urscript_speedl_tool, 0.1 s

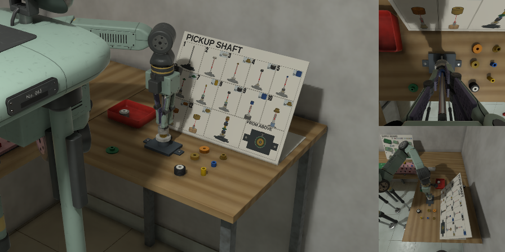R -64 857 1595, 0 100 0, 83 0 -55, 13. Base. Camera 953, 1 48 88, 100 -1 0

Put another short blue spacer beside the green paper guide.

speedl(in_tool([-0.001, -0.001, -0.035, 0.00, 0.00, 0.00]), a=5)
rq_move(255)
set_base([0.000, 0.000, 0.00])
